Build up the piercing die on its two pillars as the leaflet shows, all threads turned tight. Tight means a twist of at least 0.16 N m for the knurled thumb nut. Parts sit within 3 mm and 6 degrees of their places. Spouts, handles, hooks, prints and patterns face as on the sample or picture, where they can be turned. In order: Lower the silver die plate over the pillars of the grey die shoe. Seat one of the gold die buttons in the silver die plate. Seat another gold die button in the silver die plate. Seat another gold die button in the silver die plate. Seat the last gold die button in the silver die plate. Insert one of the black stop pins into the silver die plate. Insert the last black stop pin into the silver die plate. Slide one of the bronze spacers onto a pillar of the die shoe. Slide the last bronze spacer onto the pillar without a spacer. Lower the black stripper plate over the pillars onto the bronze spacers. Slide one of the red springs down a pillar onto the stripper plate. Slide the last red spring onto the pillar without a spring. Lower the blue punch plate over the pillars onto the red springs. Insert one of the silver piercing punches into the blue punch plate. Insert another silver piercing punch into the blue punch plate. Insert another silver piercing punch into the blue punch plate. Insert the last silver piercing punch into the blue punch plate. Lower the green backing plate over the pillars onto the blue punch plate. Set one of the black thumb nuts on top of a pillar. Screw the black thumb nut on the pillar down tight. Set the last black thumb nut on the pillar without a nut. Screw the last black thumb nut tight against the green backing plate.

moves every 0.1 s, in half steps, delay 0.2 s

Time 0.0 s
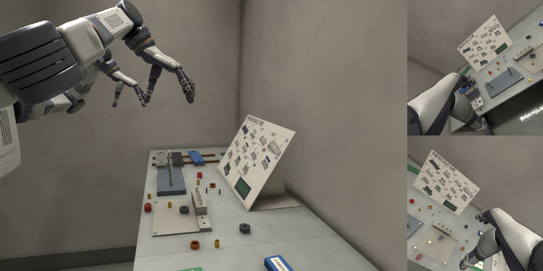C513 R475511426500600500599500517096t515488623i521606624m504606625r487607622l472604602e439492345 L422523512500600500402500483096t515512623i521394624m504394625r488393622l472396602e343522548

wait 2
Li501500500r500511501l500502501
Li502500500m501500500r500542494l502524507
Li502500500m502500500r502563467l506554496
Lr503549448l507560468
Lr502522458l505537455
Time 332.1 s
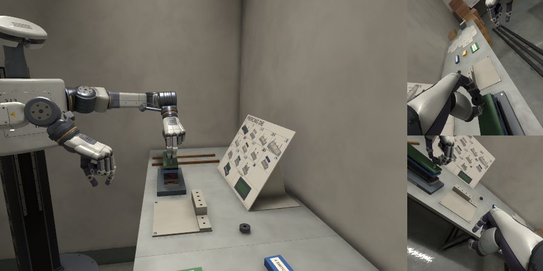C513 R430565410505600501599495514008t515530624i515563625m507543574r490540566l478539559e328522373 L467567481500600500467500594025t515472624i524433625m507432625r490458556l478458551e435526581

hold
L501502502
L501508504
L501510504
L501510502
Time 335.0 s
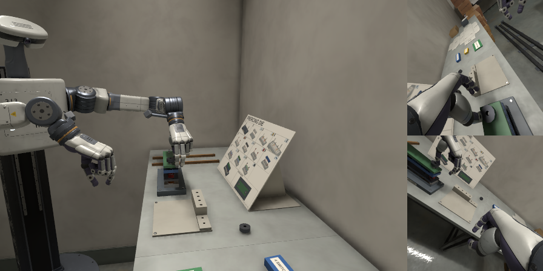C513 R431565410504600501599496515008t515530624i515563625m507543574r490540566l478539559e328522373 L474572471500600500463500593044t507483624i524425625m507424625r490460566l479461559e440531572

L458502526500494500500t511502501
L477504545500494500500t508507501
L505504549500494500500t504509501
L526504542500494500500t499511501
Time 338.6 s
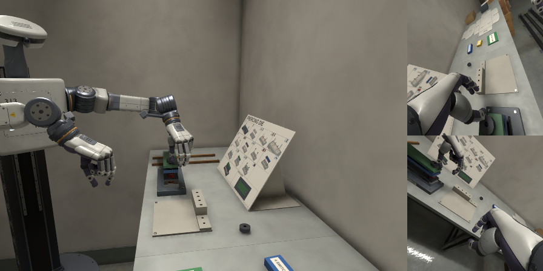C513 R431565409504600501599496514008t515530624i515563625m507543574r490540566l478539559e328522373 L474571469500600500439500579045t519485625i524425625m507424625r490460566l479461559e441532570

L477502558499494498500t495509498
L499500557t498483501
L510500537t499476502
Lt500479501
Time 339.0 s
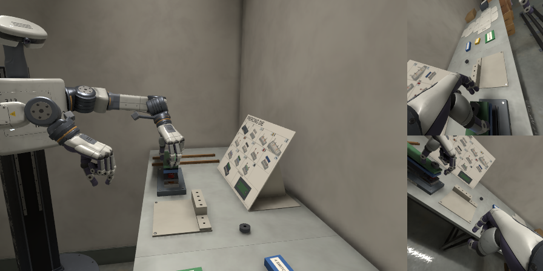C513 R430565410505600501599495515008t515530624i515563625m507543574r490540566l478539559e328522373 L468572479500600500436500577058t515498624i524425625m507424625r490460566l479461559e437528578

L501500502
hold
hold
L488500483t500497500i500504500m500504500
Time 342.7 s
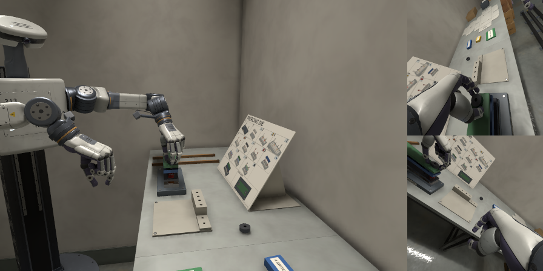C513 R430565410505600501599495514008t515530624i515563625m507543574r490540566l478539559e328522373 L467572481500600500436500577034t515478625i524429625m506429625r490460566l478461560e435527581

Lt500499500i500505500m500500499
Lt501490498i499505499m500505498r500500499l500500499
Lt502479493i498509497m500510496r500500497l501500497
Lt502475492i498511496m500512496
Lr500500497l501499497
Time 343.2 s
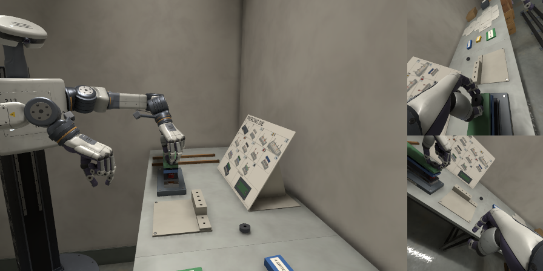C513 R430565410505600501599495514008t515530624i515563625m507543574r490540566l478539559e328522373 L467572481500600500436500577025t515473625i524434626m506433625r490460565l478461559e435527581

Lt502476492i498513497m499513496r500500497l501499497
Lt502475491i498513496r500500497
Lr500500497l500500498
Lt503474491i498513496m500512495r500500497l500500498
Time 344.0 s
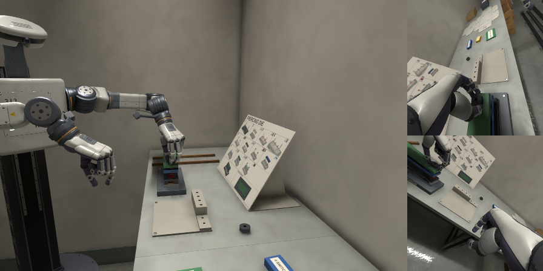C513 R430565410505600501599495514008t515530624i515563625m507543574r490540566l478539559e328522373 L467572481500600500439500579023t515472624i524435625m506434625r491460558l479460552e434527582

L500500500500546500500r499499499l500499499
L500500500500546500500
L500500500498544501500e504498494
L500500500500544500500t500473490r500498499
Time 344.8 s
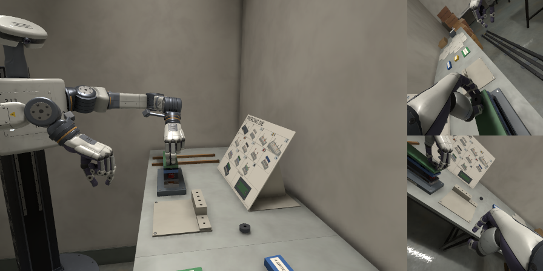C513 R430565410505600501599495514008t515530624i515563625m507543574r490540566l478539559e328522373 L467572481500600500494500600023t516472624i523434625m505434625r490457556l478458551e436527580

L499500498500544500500
L500500500500544500500
L499500498500544500500
L499500498500544500500
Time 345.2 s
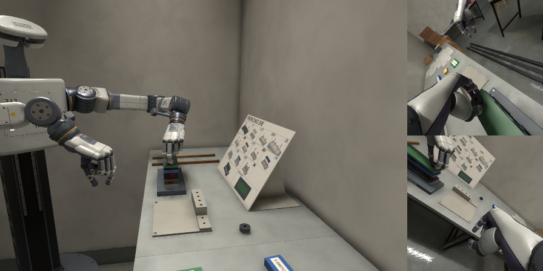C513 R430565410505600501599495514008t515530624i515563625m507543574r490540566l478539559e328522373 L467572481500600500523500597023t516472624i523434625m505434625r490457556l478458551e438531575

L499500498500536500500
hold
L499500498502508499500
Le502492499
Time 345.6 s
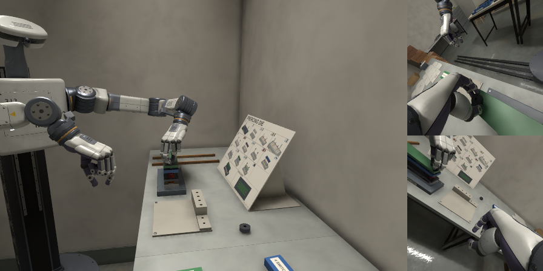C513 R430565410504600501599495514008t515530624i515563625m507543574r490540566l478539559e328522373 L468572481500600499545501589023t516472624i523434625m505434625r490457556l478458551e441533571

Lt499473490
hold
hold
L499498498t500479493i499511497m500510496
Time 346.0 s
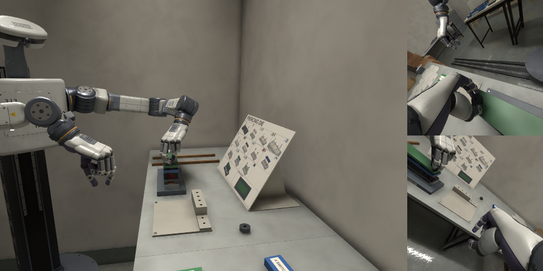C513 R430565410505600501599495514008t515530624i515563625m507543574r490540566l478539559e328522373 L467572481500600500546500589023t515472624i523434625m505434625r490457556l478458551e441532570

Lt500493498i500504499m500503499
L499496498t501501500i500499500m500499500
L500496500t500503500i499496500m500497500
Lt500504500i499494500m500495500
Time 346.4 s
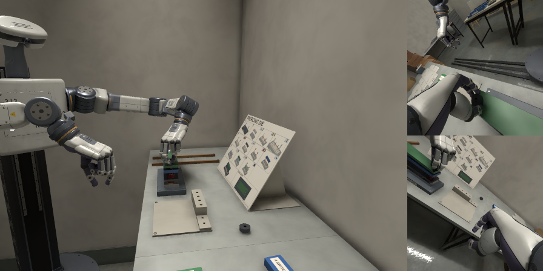C513 R430565410505600501599495514008t515530624i515563625m507543574r490540566l478539559e328522373 L467572481500600500545500589025t515474624i524434625m505434625r490457556l478458551e441532570

Lt500510500i500489500m500489500r500502504l500502504
Lt500508500i500493500m501492500r500501503l500501503
Lt500505500m501496500r500502506l501502506
Lt500501500r500501504
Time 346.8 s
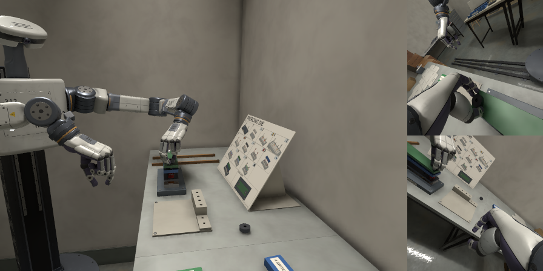C513 R430565410505600501599495514008t515530624i515563625m507543574r490540566l478539559e328522373 L467572481500600500545500589041t515481625i523425626m505425625r490458558l478460553e441532570

L500500500500492500500t500499500i500501500m500501500r500500504l500500503
L500500500500478500500t500498500r500500502l500500502
L500500500500466500500r500500502l500500502
L500500500500460500500r500500502
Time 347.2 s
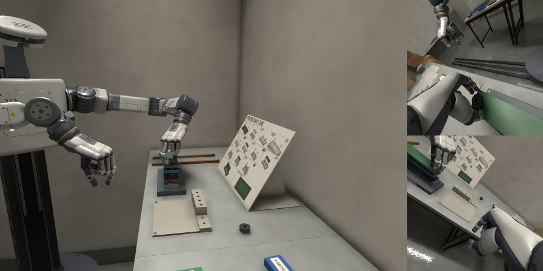C513 R430565410505600501599495514008t515530624i515563625m507543574r490540566l478539559e328522373 L467572481500600500541500591044t515483624i523424625m506424625r490459564l478461558e440532571

L500500500500460500500r500500502
L500502500500460500500r500501501
L500502500498460501500
L500500500498460501500
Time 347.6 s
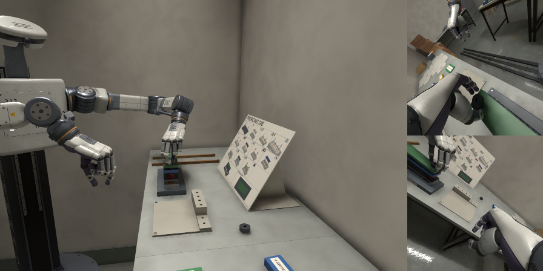C513 R430565410505600501599495515008t515530624i515563625m507543574r490540566l478539559e328522373 L467572481500600500519500598043t515482624i523424625m506424625r490459566l478461559e438529576

L500500500500460500500
L498500501500460500500
L500500500500462500500
L500500500499460498500
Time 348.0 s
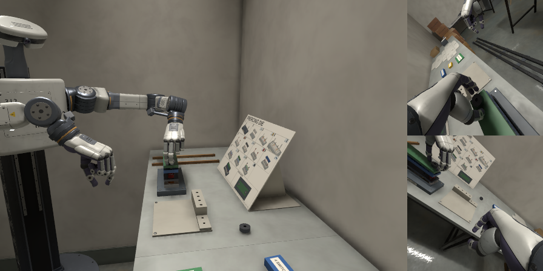C513 R430565410505600501599495514008t515530624i515563625m507543574r490540566l478539559e328522373 L467572481500600500493500600043t515482624i523424625m506424625r490460566l478461559e436527580

L500500500500460500500
L500500500500460500500
L500500500500460500500
L500502500500460500500
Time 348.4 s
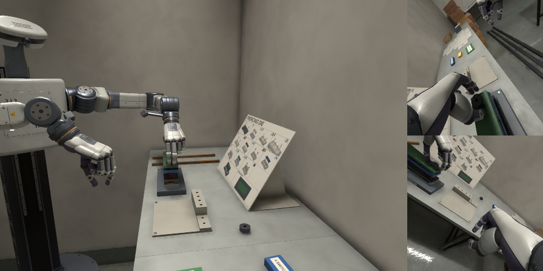C513 R430565410505600501599495514008t515530624i515563625m507543574r490540566l478539559e328522373 L467572481500600500465500594043t515482624i523424625m506424625r490460566l478461559e434526582

L500502500500460500500
L500500500500462500500
L494500487500470500500t500497500i500501500m500501500
L488500468t501488498i500506499m500506499r500500498l500500499
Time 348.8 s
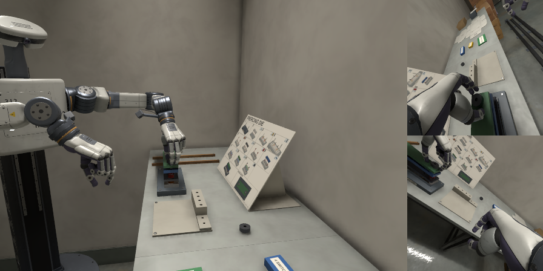C513 R430565410505600501599495514008t515530624i515563625m507543574r490540566l478539559e328522373 L467572481500600500445500583043t515482624i523424625m506424625r490460566l478461559e434526582

L502500474500494500500t500496500i500502500m500502500r500499500l501500500
L537500509t501487497i500507499m500507498r500499499l501500499
L549500547t502478494i499510498m500510497r500500497l501500497
L527500563t498473492i499511497m500510496r500500497
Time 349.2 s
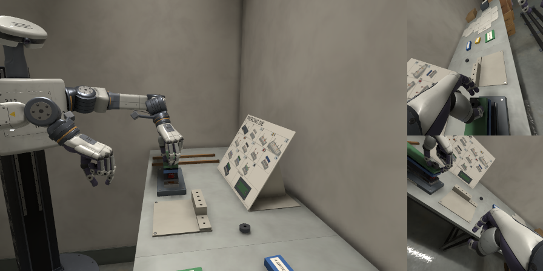C513 R430565410505600501599495514008t515530624i515563625m507543574r490540566l478539559e328522373 L467572477500600500436500577036t517479624i523428625m506428625r490460565l479461559e437528578

L486500536t494474493i499507499m500506499r500500497
L439502480t496510502i501493502m500492503r500500502l500500502
L434502446t497522506i502493502r500500504l500500502
L462502435t500523505i502498500
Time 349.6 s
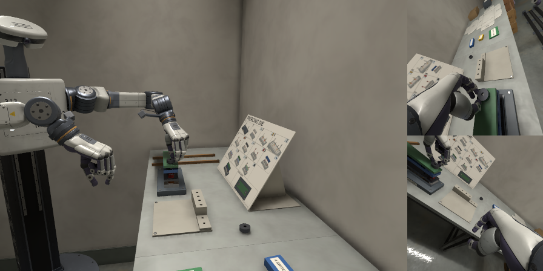C513 R431565410504600501599496515008t515530624i515563625m507543574r490540566l478539559e328522373 L469572485501600500435501576013t515460620i522428626m506436623r490460562l479461556e433524584

L514500464t501509501i501502500m501502500l500500502
L562500516t501501500i500502500m501501500
L559502552t500497499
L524502568
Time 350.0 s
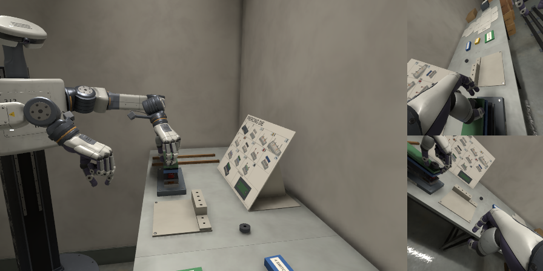C513 R430565409505600501599495514008t515530624i515563625m507543574r490540566l478539559e328522373 L468572477500600500436500577039t518482625i524427626m506428625r490460566l479461559e437529578

L476500535t493493499
L433500482t499497500
L438500453t500499500
L479500463i500508498
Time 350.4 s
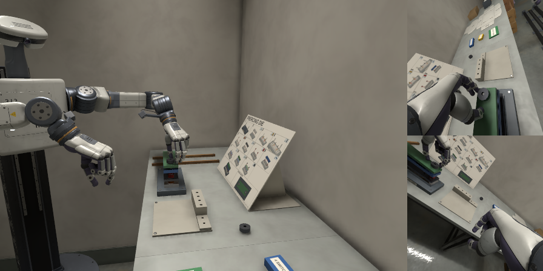C513 R430565410504600501599495515008t515530624i515563625m507543574r490540566l478539559e328522373 L467572484500600499436501576037t514477624i523422626m507428625r490460566l479461560e433524584

L513500489i500505499m501506499
L528498508i500501500m500505499
L518500509m500501499
Li500499500m500499500
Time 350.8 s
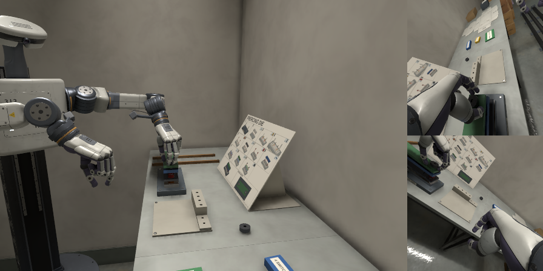C513 R430565410505600501599495514008t515530624i515563625m507543574r490540566l478539559e328522373 L466572480500600500436500577033t515477624i524430625m507429625r490460566l479461560e435527581

hold
L500500500
Lt500496500i500505500m500505500
hold
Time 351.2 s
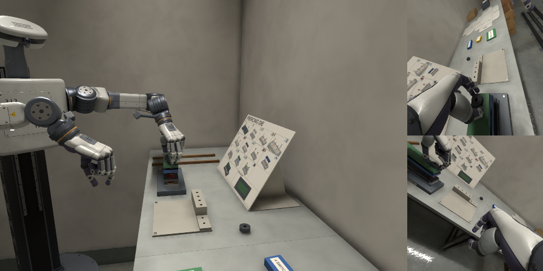C513 R430565410505600501599495514008t515530624i515563625m507543574r490540566l478539559e328522373 L467572481500600500436500577034t515477624i524429625m507428625r490460566l479461560e435527581

Li500505500m500505500
Lt500501500i500505500
Lt501495499i499503499m500503499
Lt502484496i499507498m499507497r500500497l500500498
Lt503474492i498511496m499512495
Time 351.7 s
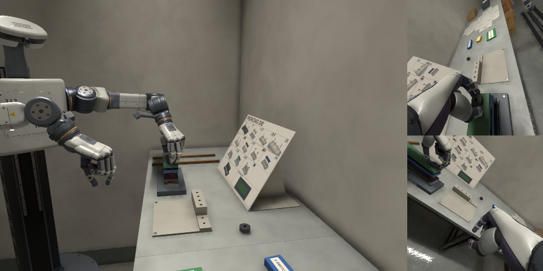C513 R430565410505600501599495514008t515530624i515563625m507543574r490540566l478539559e328522373 L468572481500600500436500577026t515475624i524434626m507433625r490460566l479461560e435527581

Lt503473491i498512496m499512495r500500497l501500497
Li498513496m499514495r500500497
Lt503474491l501499498
Li498513496m500514495r500500497l500500498
Ll500500498
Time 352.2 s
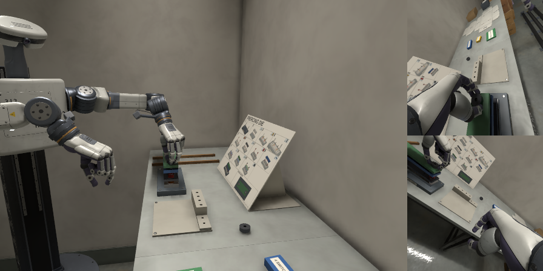C513 R430565410505600501599495514008t515530624i515563625m507543574r490540566l478539559e328522373 L467572481500600500436500577023t515472624i524435625m505434625r491460561l479460556e435527581

Lr499500497l500500498
L500500500500502500500
L500500500500516500500t502473490r500499498l500499498
L500500500500532500500
L500500500500542500500
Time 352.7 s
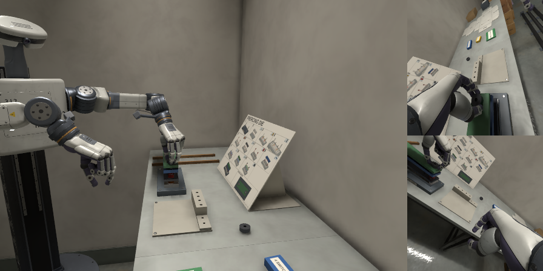C513 R430565410505600501599495515008t515530624i515563625m507543574r490540566l478539559e328522373 L467572481500600500441500581022t516472624i523435625m506434625r490459558l479460552e435527581

L500500500500544500500r499499499l500499499
L500500500500544500500
L497500499500546500500t496474490m500511495r500499499l500499499
L497500499500546500500e506498494
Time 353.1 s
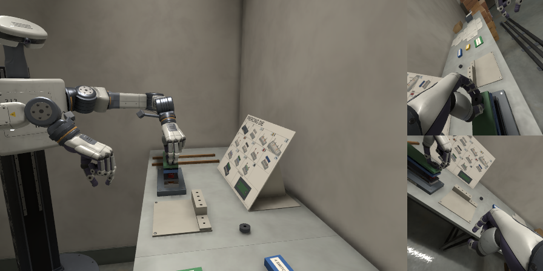C513 R430565410505600501599495514008t515530624i515563625m507543574r490540566l478539559e328522373 L468572481500600500465500594021t521472624i523435625m506436625r490458557l478459551e434526582

L497500499500544500500t493474491i499514496r500499499
L497498499500534500500
L497500499500526500500t491474491
L497500499500520500500
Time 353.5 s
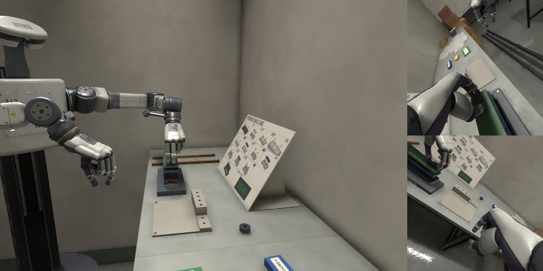C513 R430565410504600501599495514008t515530624i515563625m507543574r490540566l478539559e328522373 L468572481500600500489500599021t521471624i524435625m506436625r490457556l478458551e435526580

L497500499500518500500t490474490
L498500501500516500500
L500500500500516500500t488474490
L500500500500498500500
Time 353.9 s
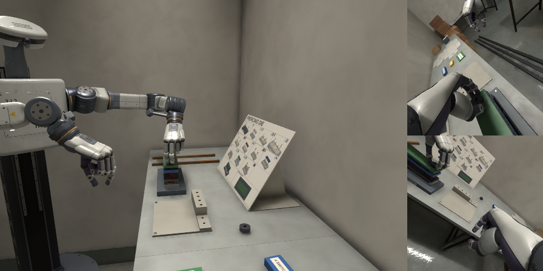C513 R430565410505600501599495514008t515530624i515563625m507543574r490540566l478539559e328522373 L467572481500600500498500600021t521471624i524435625m505436624r490457556l478458551e436527579

hold
Lt486474490m501510496
hold
hold
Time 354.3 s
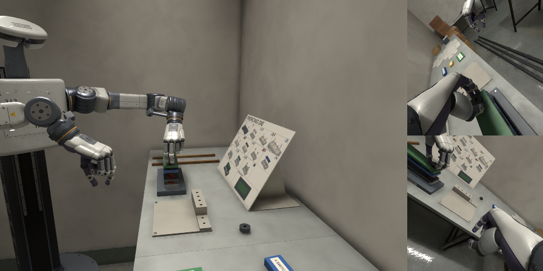C513 R430565410505600501599495514008t515530624i515563625m507543574r490540566l478539559e328522373 L467572481500600500496500600022t521472624i524435626m505435625r490457556l478458551e436527579

Lt494483495i499509498m500507498
Lt497496499i500502499m500502499
L502498499500502500500t500501500i500499500m500499500
Lt499503500i500497500m500496500
Lt498507500i500494500m500493500r500500501l500500501
L500500500t495511500i500490500m500488500r500500503l501502503
Lt494509500i500492500m501492500r500501504l500501503
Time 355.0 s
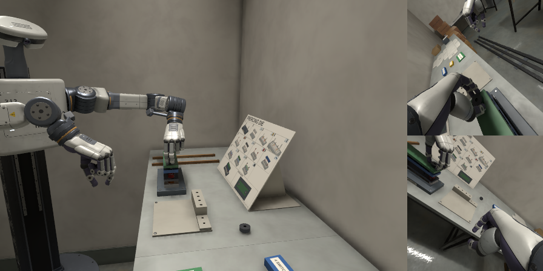C513 R430565410505600501599495514008t515530624i515563625m507543574r490540566l478539559e328522373 L468572481500600500497500600033t520477624i524429626m505430625r490458556l478458551e436527579

Lt496504500i500496500r500502507l501502505
Lt498500500r500500504l500501503
Lr500499503
Lr500500502l500500502
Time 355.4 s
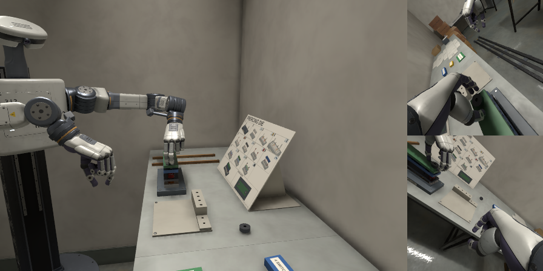C513 R430565410505600501599495514008t515530624i515563625m507543574r490540566l478539559e328522373 L468572481500600500497500600045t516483624i524423626m506423625r490458563l478461556e436527579

hold
L500498500
Lr500501501l501500501
Lr500501501
Ll500500501
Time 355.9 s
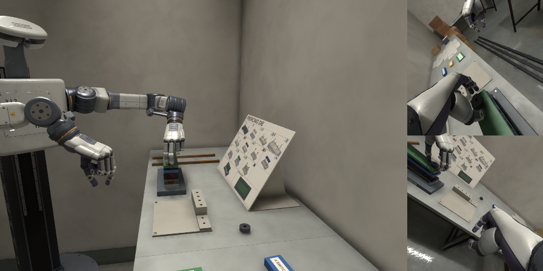C513 R430565410505600501599495514008t515530624i515563625m507543574r490540566l478539559e328522373 L468572481500600500497500600045t516483624i524423626m506423625r490460566l478461559e436527579

Lr500500501
hold
L500488500
L500472500
L500460500
L500462500
L500474500
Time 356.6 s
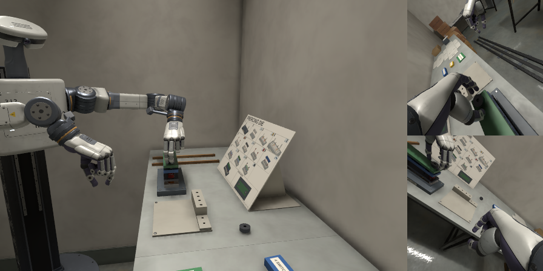C513 R430565410505600501599495514008t515530624i515563625m507543574r490540566l478539559e328522373 L468569481500600500497500600045t516483624i524424626m506423625r490460566l478461559e436527579

L500488500
hold
hold
hold
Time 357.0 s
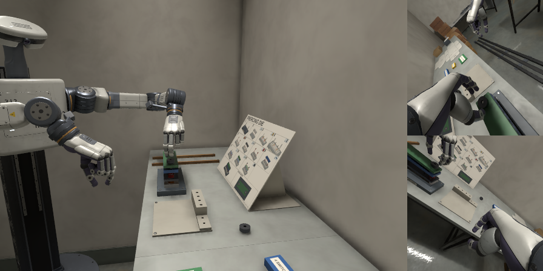C513 R430565410505600501599495514008t515530624i515563625m507543574r490540566l478539559e328522373 L467564481500600500497500600045t516483624i524424626m506423625r490460566l478461559e436526579

R501500502 L501500502
R500500506 L500500506 B502499499
R502500512 L500500513 B503498498
R504500518500498500500 L500500519500498500500 B505496496
R503500522 L498500526 B506495495
R503500528500498500500 L496500533500498500500 B508494494
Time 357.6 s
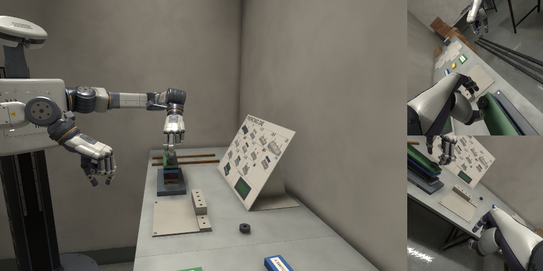C513 R430565410504600501599495514008t515530624i515563625m507543574r490540566l478539559e329522372 L468564481500600500497500600045t516483624i524424626m506423625r490460566l478461559e436525579

R505500534500498500500 L498502539500498500500 B509494494
R505500541500496500500 L497500543500496500500 B510493493
R506500544500496500500 L498502547 B511492492
R504500545500496500500 L495500550500496500500 B512491491
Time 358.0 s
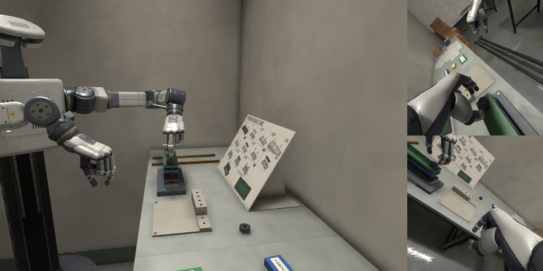C513 R431565410505600501599495514008t515530624i515563625m507543574r490540566l478539559e330522369 L468564481500600500497500600045t516483624i524424626m506423625r490460566l478461559e434522578

R505500549500496500500 L494500552500496500500 B513491491
R503500549500496500500 L495500556500496500500 B513491491
R505500553500496500500 L496500558500496500500 B514490490
R505500553500496500500 L494500561500496500500 B514490490
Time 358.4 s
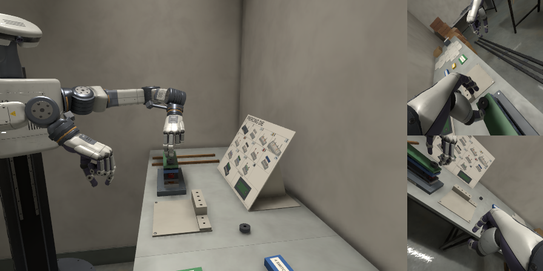C513 R430565409505600501599495514008t515530624i515563625m507543574r490540566l478539559e332522364 L468564480500600500497500600045t516483624i524424626m506423625r490460566l478461559e430515576

R505500553500494500500e529492518 L492498559500496500500 B514491490
R505500553 L494500559500494500500 B514491490
R505500555500496500500 L494500559 B514491490
R504502551500496500500 L493500557501496502500e457478529 B514491490
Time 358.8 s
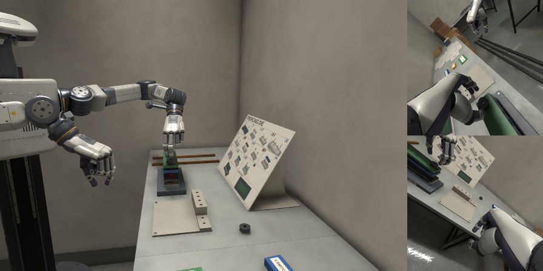C513 R430565409505600500599495515008t515530624i515563625m507543574r490540566l478539559e334521360 L468564480500600500497500600045t516483624i524424626m506423625r490460566l478461559e426508573

R503502547 L494498552501496502500e460484526 B513491491
R503500543500496500500 L495500548 B512492492
R502498544 L494500546500496500500 B512493492
R502500537500496500500 L495502542 B510494493
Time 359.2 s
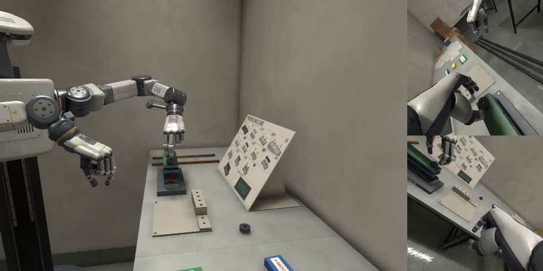C513 R430565409505600500599495514008t515530624i515563625m507543574r490540566l478539559e337521356 L467564480500600500497500600045t516483624i524424626m506423625r490460566l478461559e421504569

R502500533 L497502537 B509495494
R500500527 L495500531500498500500 B507496495
R501500523500498500500 L498500526 B506496496
R501500516 L497500518 B504497497
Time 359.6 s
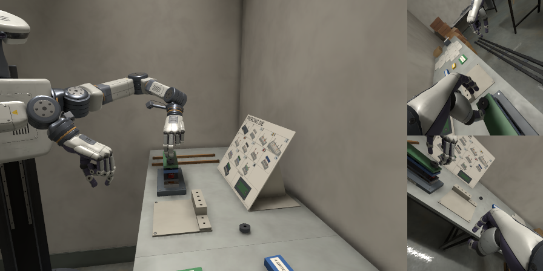C513 R430565409505600501599495514008t515530624i515563625m507543574r490540566l478539559e339521354 L468564480500600500497500600045t516483624i524424626m506423625r490460566l478461559e418502566

R501500510 L497498511 B503499498
hold
hold
hold
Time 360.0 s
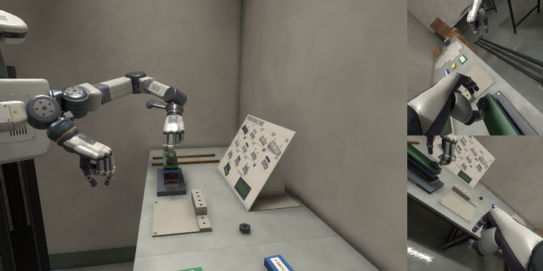C513 R430565409505600500599495514008t515530624i515563625m507543574r490540566l478539559e339522353 L468564480500600500497500600045t516483624i524424626m506423625r490460566l478461559e417501565

hold
hold
hold
hold
